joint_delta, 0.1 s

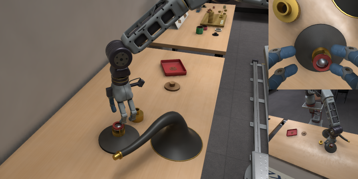R joints -37 68 59 -1 53 -100, 793 437 93, 0 -1 -100, -73 68 -1, 56, tips 18 -35 136, 18 37 137, -18 37 137, -18 -37 137. Torso joints 534. Camera 477 1095 677, 31 -78 -54, -93 -36 -2

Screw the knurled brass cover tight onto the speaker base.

R519463581499454392500t500500500i500500501m500500501r500500500
